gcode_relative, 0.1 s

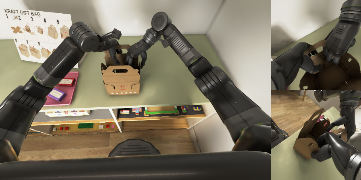R 488 -26 938, -12 2 -99, -21 98 4, 30, tips 15 24 125, 21 69 126, 4 69 125, -12 70 122, -25 72 109. L 522 61 971, -4 -31 -95, -99 13 0, 45, tips 15 -16 124, 21 -73 125, 4 -80 125, -13 -80 122, -28 -86 110. Base. Head -2 57. Camera 75 -2 1389, 52 -2 -85, -4 -100 0

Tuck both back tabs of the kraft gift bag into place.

T1 G91 G1 X0.0 Y0.0 Z0.0 A0.0 B0.0 C0.0 S30.1
T2 G91 G1 X0.0 Y0.0 Z0.0 A0.0 B0.0 C0.0 S38.5
T2 M100 (index) -0.8 1.0 0.0
T2 M100 (middle) 0.0 1.5 0.0
T2 M100 (ring) 0.0 1.5 0.0
